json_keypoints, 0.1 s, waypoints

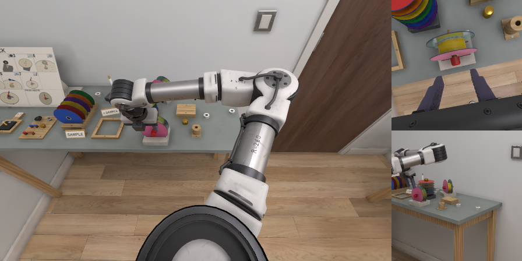R 651 224 142, 32 2 -95, 6 -100 0, 50. Base. Camera 247 6 619, 65 6 -76, 8 -100 0
{"arm": {"points": [611.7, 222.4, 255.5, 648.5, 259.1, 141.9, 652.9, 189.5, 142.2]}, "base": [0.0, 0.0, 0.000]}

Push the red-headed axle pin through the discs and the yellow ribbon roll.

{"arm": {"points": [623.9, 223.0, 279.5, 646.1, 260.0, 162.1, 650.7, 189.4, 162.0]}, "base": [0.2, -0.2, 0.000]}
